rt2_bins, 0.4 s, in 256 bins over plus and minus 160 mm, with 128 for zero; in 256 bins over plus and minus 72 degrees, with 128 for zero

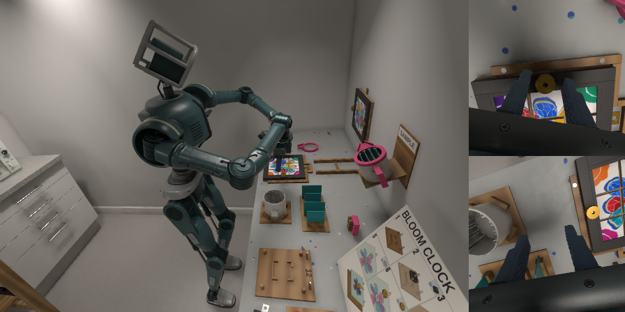R 443 -7 158, -13 1 -99, 6 100 1, 46. L 457 279 59, 6 18 -98, 95 -30 1, 40. Base. Camera 496 -853 751, -24 82 -52, 97 18 -16

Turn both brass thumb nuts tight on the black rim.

0 136 186 97 127 117 187 149 127 124 127 115 132 177 162 128 128 128
